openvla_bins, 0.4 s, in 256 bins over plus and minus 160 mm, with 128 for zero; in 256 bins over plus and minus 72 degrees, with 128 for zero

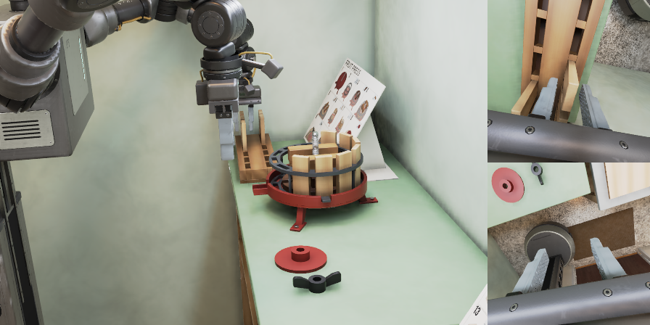R -27 -28 1105, 6 94 34, 0 34 -94, 60. L 0 -109 1979, 5 94 34, -100 7 -3, 32. Base. Camera 676, -6 -94 -34

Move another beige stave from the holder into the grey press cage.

128 128 128 128 128 128 139 128 129 128 128 128 128 0 128 128 128
